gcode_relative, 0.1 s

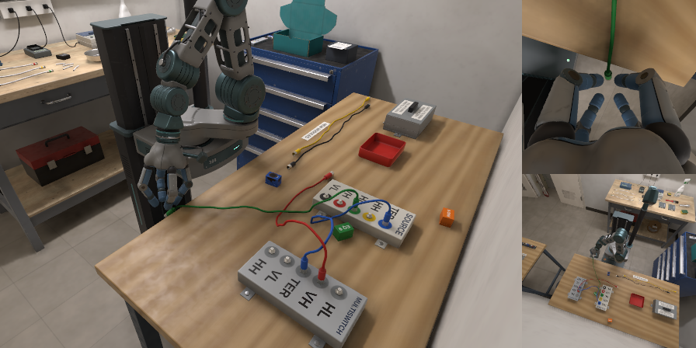R 211 -227 11, 12 -32 -94, -40 -88 25, 33, tips 0 -26 157, 26 0 157, 0 26 157, -26 0 157. Base. Camera 817 -604 583, -49 64 -58, 78 62 2

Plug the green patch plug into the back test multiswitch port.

G91 G1 X1.4 Y-1.1 Z-4.2 A0.0 B0.0 C0.0 S32.5
